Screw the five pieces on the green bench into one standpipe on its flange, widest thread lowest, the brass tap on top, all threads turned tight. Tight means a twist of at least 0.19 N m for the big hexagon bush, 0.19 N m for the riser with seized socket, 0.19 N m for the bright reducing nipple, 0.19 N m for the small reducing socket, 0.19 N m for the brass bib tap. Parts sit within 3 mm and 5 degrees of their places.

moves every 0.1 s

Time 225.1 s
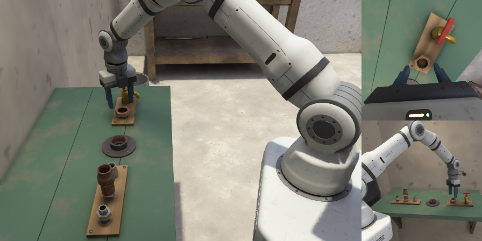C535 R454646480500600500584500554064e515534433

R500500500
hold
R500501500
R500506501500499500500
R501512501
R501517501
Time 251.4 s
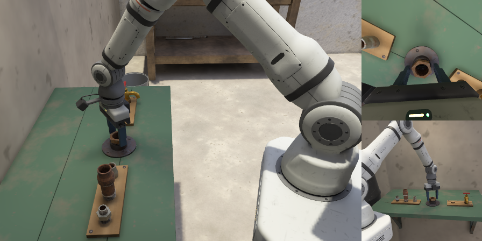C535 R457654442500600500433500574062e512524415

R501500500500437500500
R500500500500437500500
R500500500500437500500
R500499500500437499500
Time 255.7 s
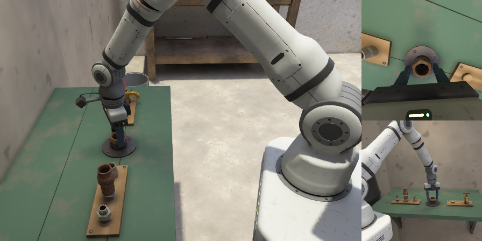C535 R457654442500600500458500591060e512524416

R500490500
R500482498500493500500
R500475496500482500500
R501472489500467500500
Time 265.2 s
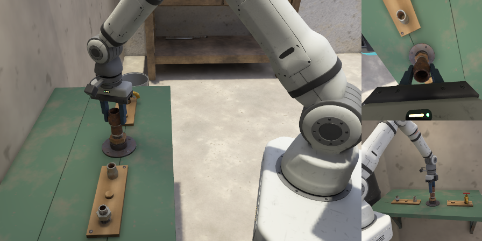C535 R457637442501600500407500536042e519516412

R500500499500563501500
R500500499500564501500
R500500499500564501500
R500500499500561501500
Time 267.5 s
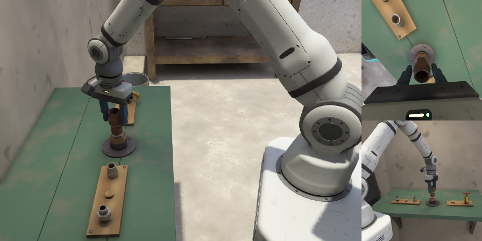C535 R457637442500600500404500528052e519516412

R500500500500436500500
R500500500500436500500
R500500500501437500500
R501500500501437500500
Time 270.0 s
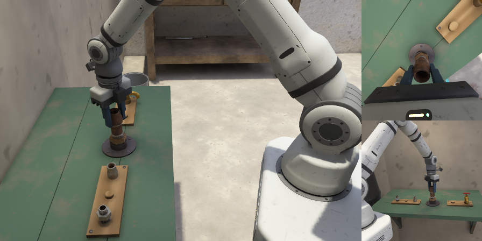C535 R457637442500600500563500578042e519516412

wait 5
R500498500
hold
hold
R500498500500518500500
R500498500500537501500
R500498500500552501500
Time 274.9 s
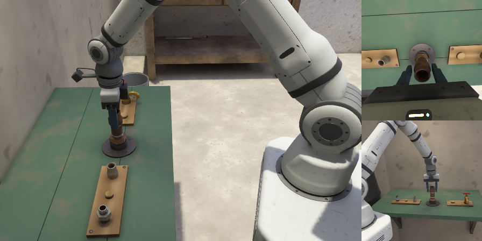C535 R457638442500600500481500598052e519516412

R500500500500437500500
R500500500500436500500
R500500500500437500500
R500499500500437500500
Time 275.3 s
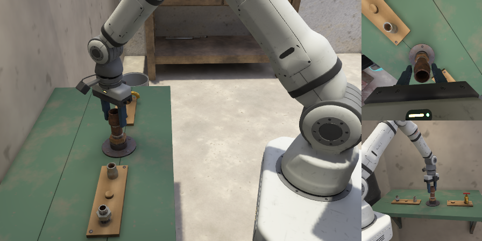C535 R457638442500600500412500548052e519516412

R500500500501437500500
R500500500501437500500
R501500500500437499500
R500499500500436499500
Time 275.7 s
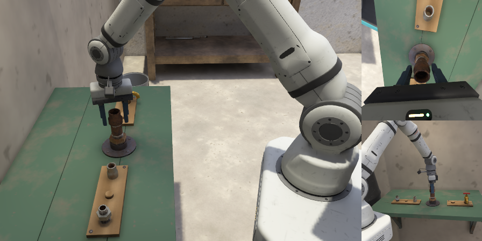C535 R457638442500600500407500463052e519516412

R500499500500436500500
R500500500500437500500
R501500500500437500500
R500500500501437499500
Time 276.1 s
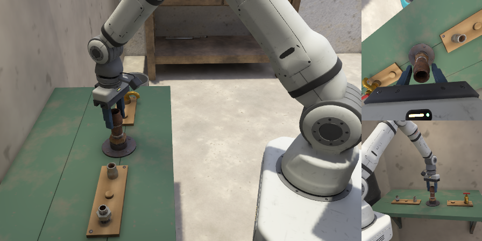C535 R457638442500600500471500404052e519516412

R500500500501437500500
R500500500500437500500
R501500500500436499500
R500499500500436499500
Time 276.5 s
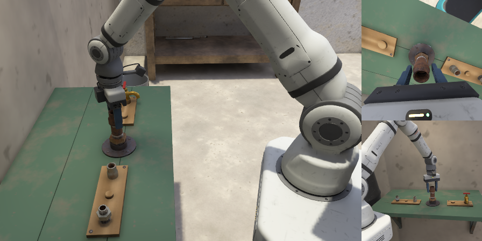C535 R457638442500600500556500417052e519516412

R500499500500437500500
R500500500500437500500
R500500500500437500500
R500500500500437500500
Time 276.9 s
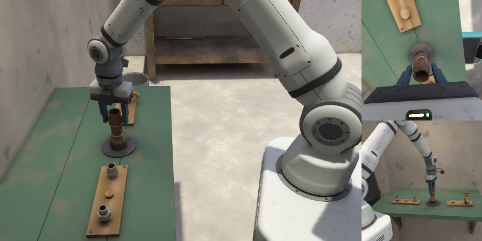C535 R457638442500600500600500491052e519516412

R500500500500437500500
R501500500500439500500
R500499500500450500500
R500499500500464500477
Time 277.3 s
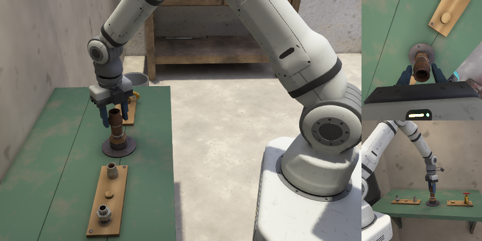C535 R457638442500600500575500566052e519516412

R500500500500481500500
hold
R500500500500499500500
hold
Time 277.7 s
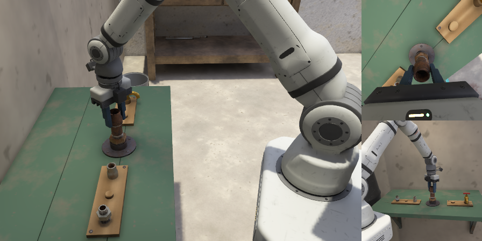C535 R457638442500600500562500578042e519516412

hold
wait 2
R500499500500518500500
R500500500500537500500
R500500500500552500500
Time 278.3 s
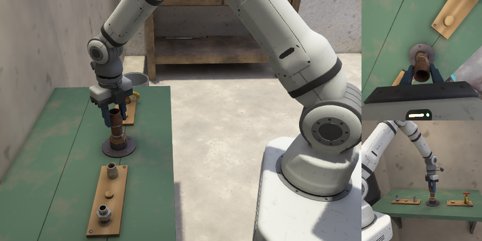C535 R457638442500600500579500561042e519516412

R500500500500558500500
R500500500500562500500
R500500500500563500500
R501500500500564500500
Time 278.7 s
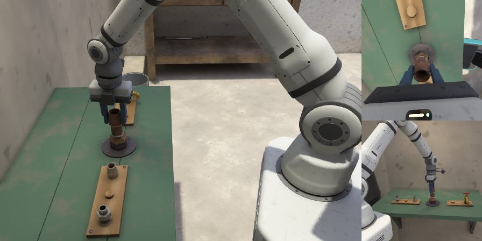C535 R457638442500600500598500482042e519516412

R501500500500564500500
R501500500500563500500
R501499500500563500500
R501499500500563500500
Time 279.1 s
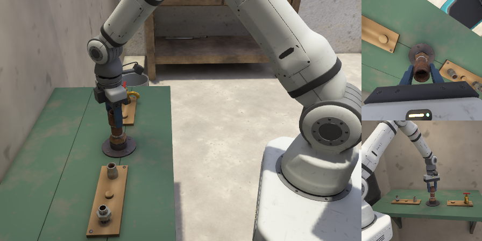C535 R457638442500600500548500412042e519516412

R501499500500564500500
R501499500500564500500
R501499499500563500500
R501499499500563500500
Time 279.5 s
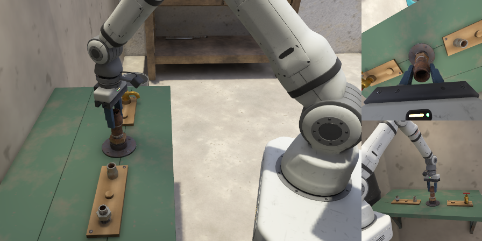C535 R457638442500600500462500407042e519516412

R501499499500563500500
R501499499500564500500
R501499499500564500500
R501499499500563500500
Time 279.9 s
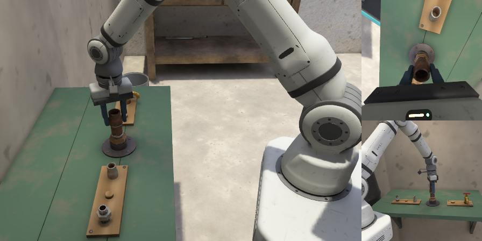C535 R457638442500600500404500471042e519516412

R501499499500563500500
R501499498500563500500
R501499498500564500500
R500499499500564500500
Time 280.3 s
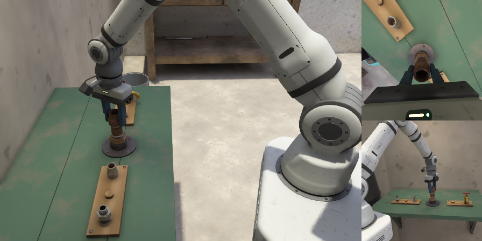C535 R457638442500600500417500556042e519516412

R500499499500563500500
R500499499500563500500
R500499499500561501500
R500499499500550501500
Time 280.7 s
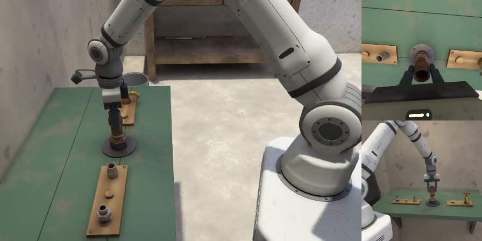C535 R457638442500600500490500599042e519516412

R500499499500536500510
R500499499500519500509
hold
hold
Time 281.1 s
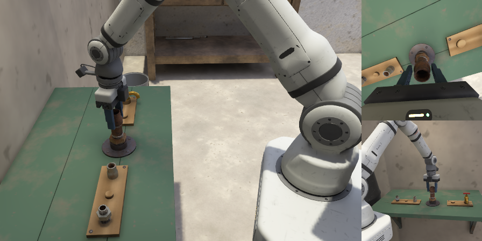C535 R457638442500600500523500597051e519516412

hold
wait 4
R500501500
hold
hold
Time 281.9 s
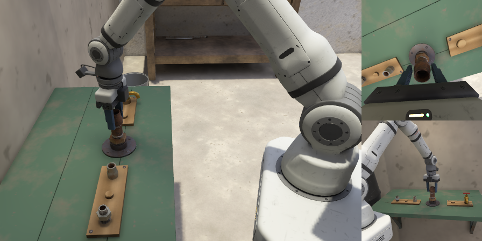C535 R457638442500600500523500597051e519516412

hold
R500499500500486500500
R500499501500471500500
R500500501500458500500
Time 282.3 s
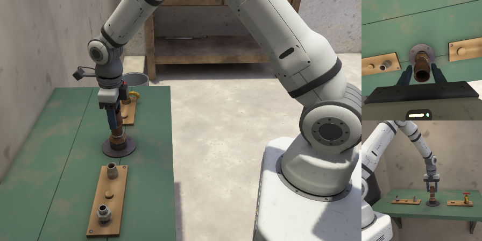C535 R457638442500600500497500600051e519516412

R500500500500452500500
R500500500501449500500
R500499500501449500500
R501499500500449499500
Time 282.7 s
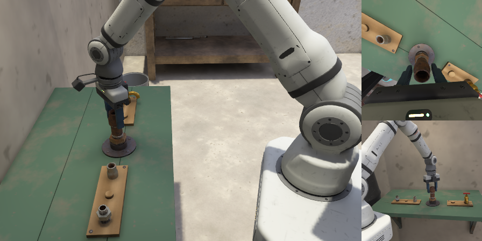C535 R457638442500600501433499574051e519516412

R500500500500449499500
R500500500500448500500
R500500500500450500500
R501499500500460500500
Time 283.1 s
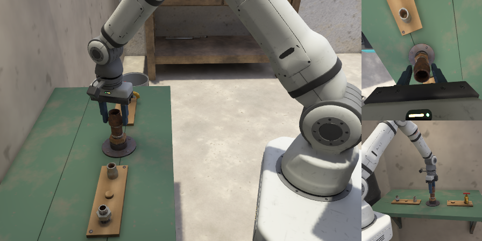C535 R457638442500600500401500513051e519516412

R500500500500471500478
R500500500500485500500
R500500500500494500500
hold
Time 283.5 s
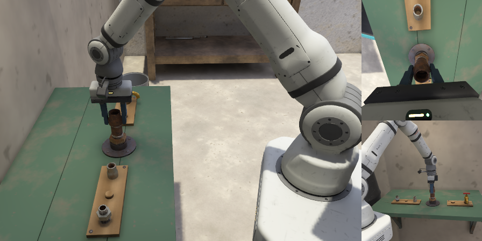C535 R457638442500600500400500493042e519516412

hold
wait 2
R501500500500515500500
R501500500500530500500
R501500500500541500500
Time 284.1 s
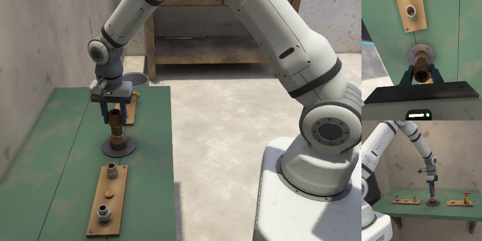C535 R457638442500600500401500513042e519516412

R500500500500546500500
R501500500500549500500
R501500500500549500500
R501500500500547500500
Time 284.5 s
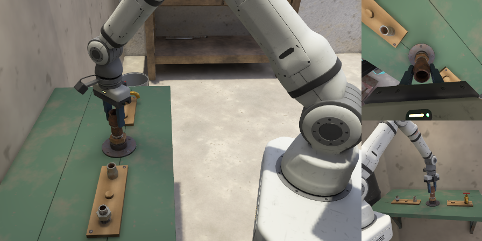C535 R457638442500600500429500571042e519516412

R501500500500543500500
R501500500500536501500
R501500500500530501500
R501500500500523500500
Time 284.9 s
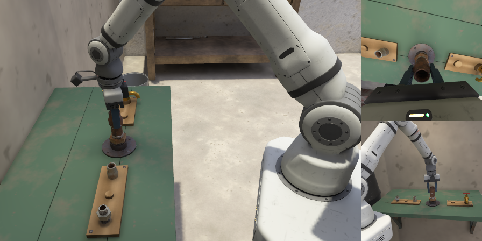C535 R457638442500600500474500596042e519516412

R500500500500516500500
R499500500500508500500
hold
R500500500
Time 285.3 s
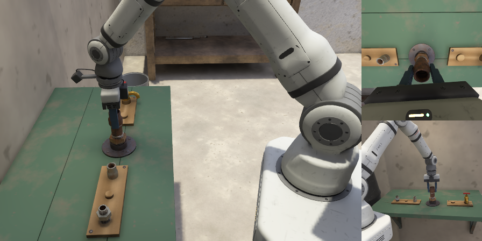C535 R457638442500600500487500599042e519516412

hold
R500500500500501500510
R500500500500501500509
hold
hold
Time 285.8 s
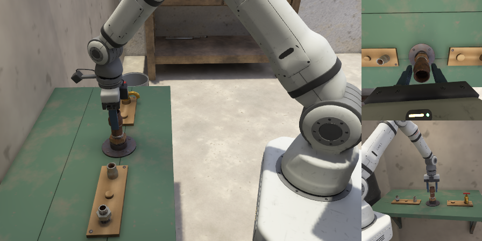C535 R457638442500600500488500599051e518516412

R500498500
R500492500
R500484500501499500500
R501476500501489500500
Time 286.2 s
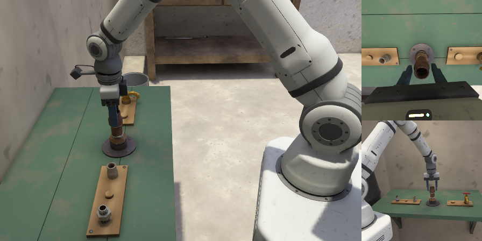C535 R457634442500600501487500599051e520515411

R501471499500477500500
R500473497500462500500
R500479492500451500497
R501487479500445499500
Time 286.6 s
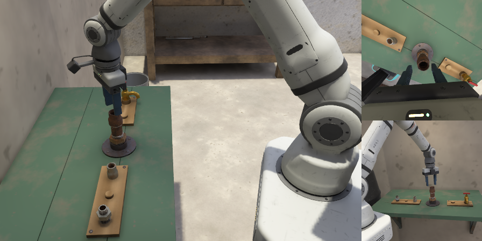C535 R457624440500600501436499576051e524510409

R501493467500444499500
R502501453500444500500
R502507444500444500500
R503511439500444499500
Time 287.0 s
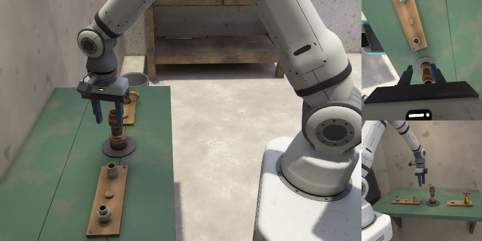C535 R458625420500600501400500508048e526506400

R502514437500444499500
R502516437499444499500
R502518438499444500500
R503519441499444500500
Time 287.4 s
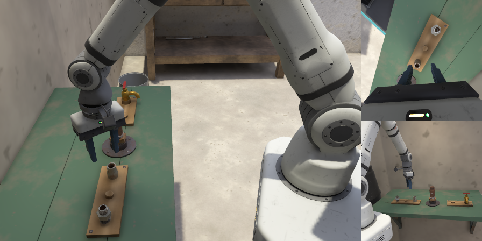C535 R459632395500600501424500435048e524506389

R503519445500445500500
R502517452500446500500
R501516459500450500500
R501515468499461499500
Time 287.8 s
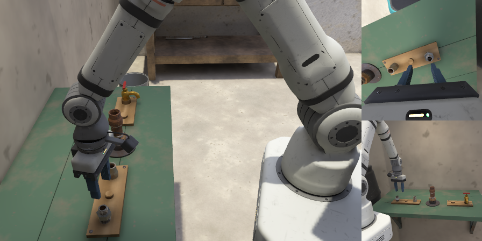C535 R460639376500600501487501401048e520508379

R501513476499474499500
R501511486500487500500
R501509493500495501500
hold
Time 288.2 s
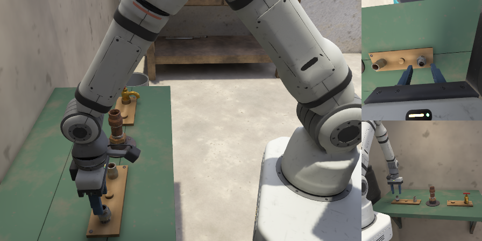C535 R460643371500600500505500400048e517511376

hold
R500500500
hold
R500501500
R501507501
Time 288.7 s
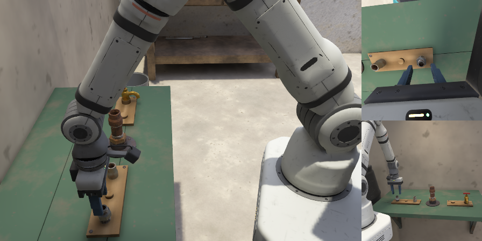C535 R460644371500600500504500400048e517511376

R502514501500500499500
R502521501
R500523500
R500519500
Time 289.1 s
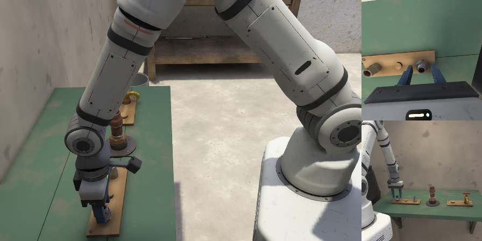C535 R461652371501600500504500400048e512515375

R500513500500500501469
R500506500
hold
hold
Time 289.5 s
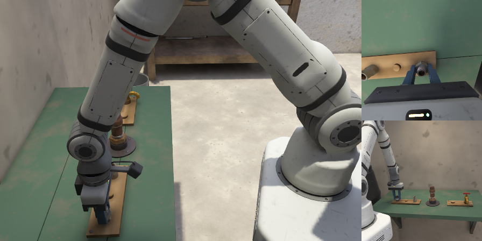C535 R461655371500600500504500400030e510517375

hold
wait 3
R500492500
R500484501500498500500
R500476504500490500500
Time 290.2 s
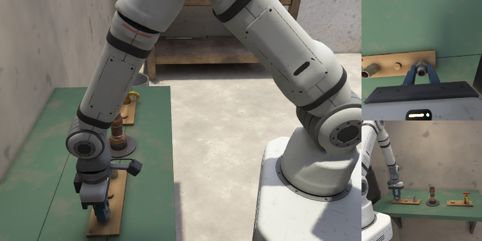C535 R461652371500600500505500400030e512515375

R500473509500479499500
R499469522500466499500
R499468535500456500500
R499468547500451500500
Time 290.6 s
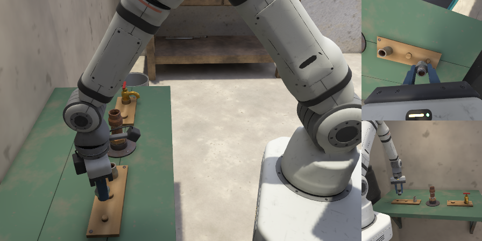C535 R460640379500600500547500412030e519509380

R498470553500449500500
R497472558501449500500
R497475560501449500500
R497477560501449500500
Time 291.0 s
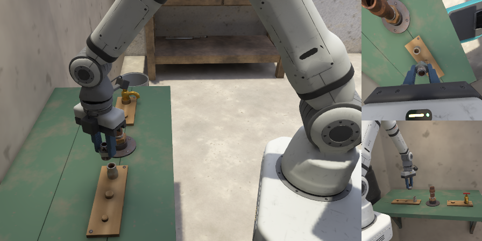C535 R459628402500600500593500463030e525505391

R497479560501449500500
R497482558501449500500
R498486555501449500500
R498490549500451500500
